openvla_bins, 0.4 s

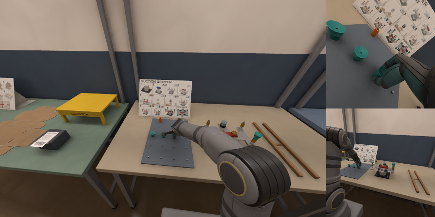R 73 181 704, -1 82 57, 9 -57 82, 5, tips 13 27 103, 14 51 104, 6 37 54. Base. Camera 562, 0 -82 -57

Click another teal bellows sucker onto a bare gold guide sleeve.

130 114 118 128 128 128 0 128 128 128 128 128 128 128 129 127 128 128 128
